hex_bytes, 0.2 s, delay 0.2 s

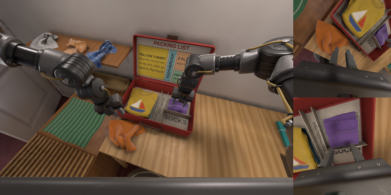R 195 580 405, 1 100 6, 96 1 -30, 52. L -134 495 289, 27 96 10, 94 -29 21, 23. Base. Head 0 52. Camera 687, 0 79 62, 100 0 0

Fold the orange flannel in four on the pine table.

79F79F78581F81481F90D8817338017887998A6CB8800800800800800
